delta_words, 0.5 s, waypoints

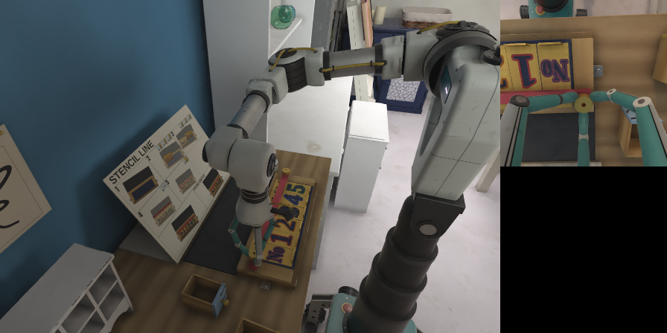R 2 642 485, 0 100 1, -76 0 -65, 21, tips 0 -17 198, 14 9 199, -15 9 200. Base. Camera 716, -1 60 80, 100 2 0

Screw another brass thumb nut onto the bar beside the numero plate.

R down 9 tipaway 0 close 14t500512497i482492493m519489493
